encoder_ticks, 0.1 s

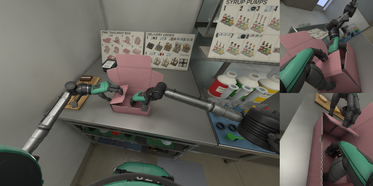R joints 64 28 -81 97 60 -50 3, 446 69 17, 1 0 -100, 42 91 0, 62, tips 15 8 124, 21 88 125, 4 84 125, -12 85 122, -28 87 110. L joints 11 38 -1 95 110 -72 -75, 459 201 90, 19 -60 -78, -22 75 -63, 71, tips 15 -3 124, 24 -89 125, 6 -89 125, -10 -41 66, -21 -39 60. Torso joints 273. Base. Head 7 42. Camera 116 17 508, 68 9 -73, 12 -99 -1
2782,2365,1125,3154,2736,1480,2086,62,15,8,124,21,88,125,4,84,125,-12,85,122,-28,87,110,2174,2476,2037,3131,3295,1225,1189,71,15,-3,124,24,-89,125,6,-89,125,-10,-41,66,-21,-39,60,273,0,0,2048,2126,2526

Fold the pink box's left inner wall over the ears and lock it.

2770,2364,1118,3141,2735,1494,2074,59,14,13,124,21,85,125,5,87,126,-12,85,122,-28,87,110,2222,2512,1980,3150,3227,1225,1259,70,15,-4,124,23,-89,126,6,-88,125,-10,-40,66,-20,-39,60,273,0,0,2048,2126,2526
